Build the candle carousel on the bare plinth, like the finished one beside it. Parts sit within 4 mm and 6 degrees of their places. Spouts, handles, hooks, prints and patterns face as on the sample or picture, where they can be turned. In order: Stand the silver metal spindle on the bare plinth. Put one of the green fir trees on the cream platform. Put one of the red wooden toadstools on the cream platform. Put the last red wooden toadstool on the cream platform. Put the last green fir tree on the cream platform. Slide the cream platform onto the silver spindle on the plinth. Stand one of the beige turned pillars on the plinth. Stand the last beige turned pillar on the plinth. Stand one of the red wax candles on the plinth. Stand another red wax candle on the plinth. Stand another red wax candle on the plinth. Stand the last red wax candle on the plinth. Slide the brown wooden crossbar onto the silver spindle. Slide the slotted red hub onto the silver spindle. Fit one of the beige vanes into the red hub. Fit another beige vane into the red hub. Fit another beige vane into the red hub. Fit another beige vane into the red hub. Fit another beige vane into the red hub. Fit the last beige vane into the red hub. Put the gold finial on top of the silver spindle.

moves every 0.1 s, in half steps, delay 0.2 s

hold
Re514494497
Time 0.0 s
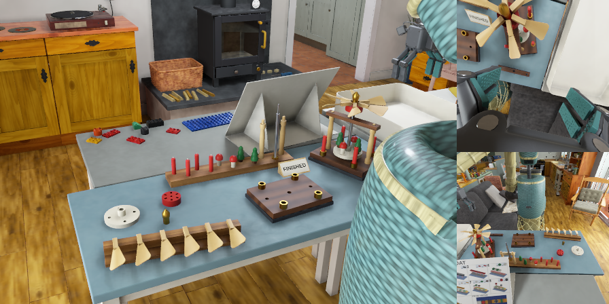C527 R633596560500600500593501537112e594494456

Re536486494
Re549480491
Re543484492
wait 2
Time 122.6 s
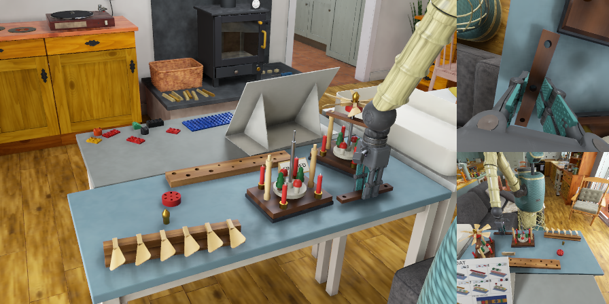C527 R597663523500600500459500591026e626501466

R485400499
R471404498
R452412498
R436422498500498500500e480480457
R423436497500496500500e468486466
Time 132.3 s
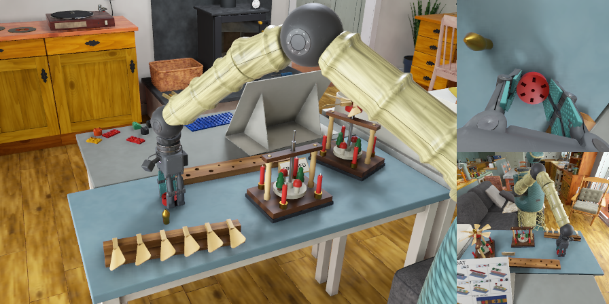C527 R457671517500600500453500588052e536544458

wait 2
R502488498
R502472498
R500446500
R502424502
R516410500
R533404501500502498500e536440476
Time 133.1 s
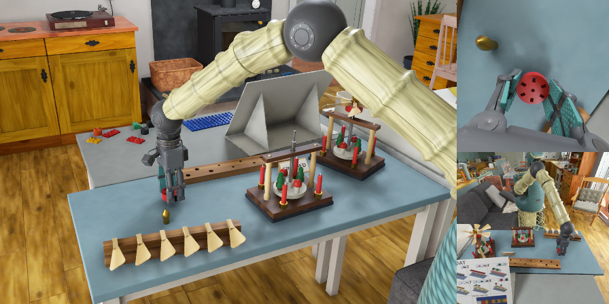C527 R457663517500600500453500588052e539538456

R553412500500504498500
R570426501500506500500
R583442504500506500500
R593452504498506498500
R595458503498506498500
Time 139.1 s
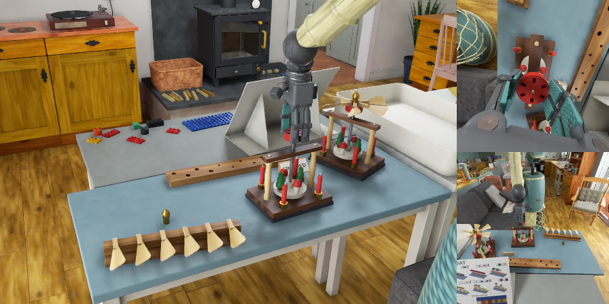C527 R542623520502600500471500596052e596493441

R502524498
hold
hold
R500512500
R500504498500500498513
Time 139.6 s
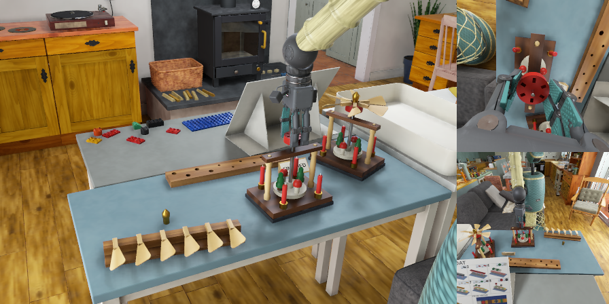C527 R542624520502600501471500596052e596493442

R500502498
hold
hold
R502496500
R500486500
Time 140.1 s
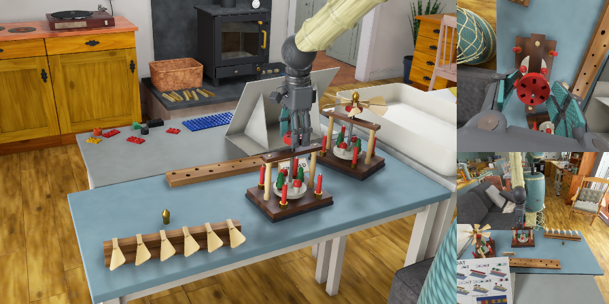C527 R542624520503600501471500596065e595493441

R500472498
R498448498500498502500
R495430495500494502500
R486444483499484504500
R473472471497474505460
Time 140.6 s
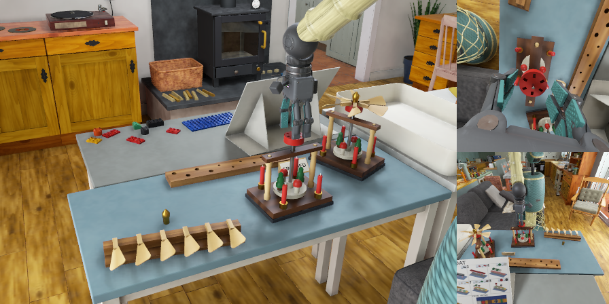C527 R541614519502600501469500595065e600490437

R468500468495466507460
R465516465495464507460
R467522462493464508476
R465520463493464508500e520510533
R465520465493466508500
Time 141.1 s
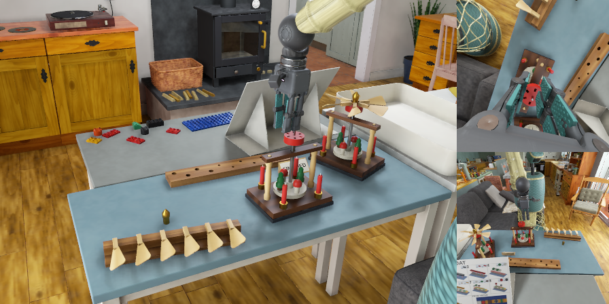C527 R533613510496600497442500581023e608490442

R465520465493466508500
R467520464493464508500
R467520464493464506500
R467520462493464506500
R465520463491464506500
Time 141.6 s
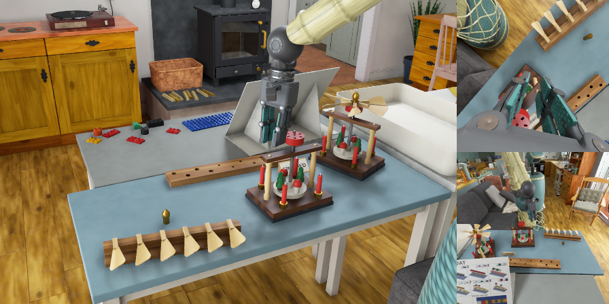C527 R524618500492599489418500557023e612494452

R467520462491466504500
R467522464491466504500
R465520463491464504500e484524538
R467520464490464502500e479526535
R467520464492466502500
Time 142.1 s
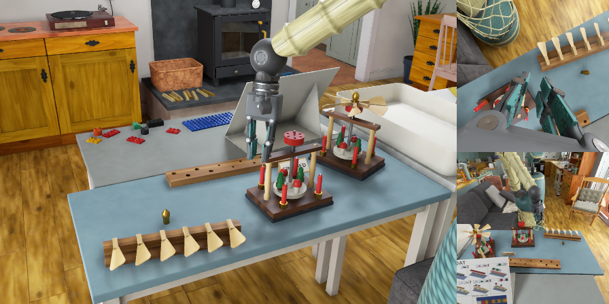C527 R514624490494597478403500526023e610501463

R467520464492466502500
R467518462490464500500
R467520462490464500500
R467526464490466500500
R470532466492468500500
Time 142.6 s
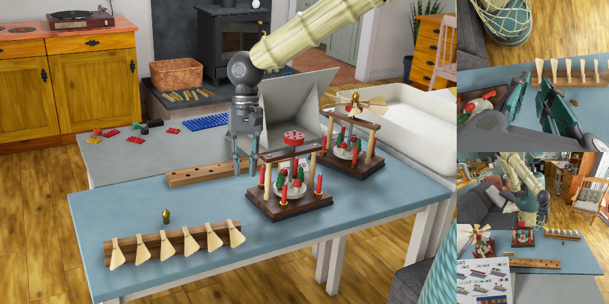C527 R505630480503595470400500492023e601509472

R476556475494474499500
R484582481496482499500
R492592492e452540525
R500586498e461534519
R502560500e474526514
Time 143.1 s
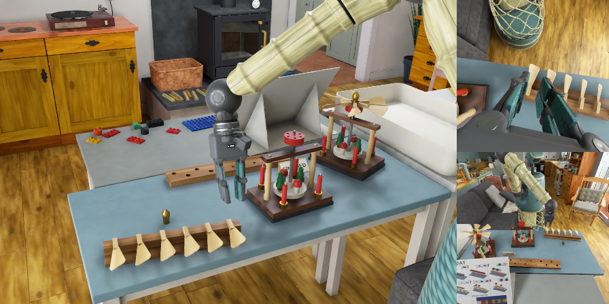C527 R500647474511593466404500471023e588520480

R500536498500500502500e486516509
R500516498e495506505
Re498502500
hold
hold
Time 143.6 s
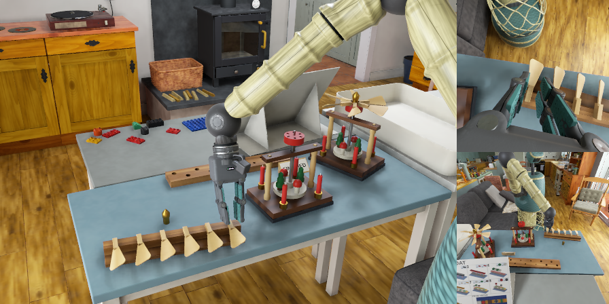C527 R500657474510594466404499471023e584524482

R500508500
R500518500
R500524500
R500520500
R500512500
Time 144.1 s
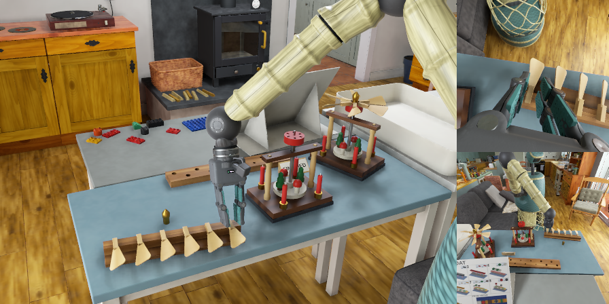C527 R500660474510594466404499471023e583525483

hold
hold
R502498498500500500477
hold
R500500500
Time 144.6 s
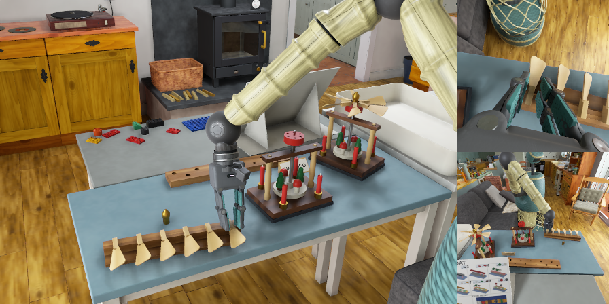C527 R500662474510594466404499471019e582526483

hold
hold
hold
R500488500
R500470500
R502442502
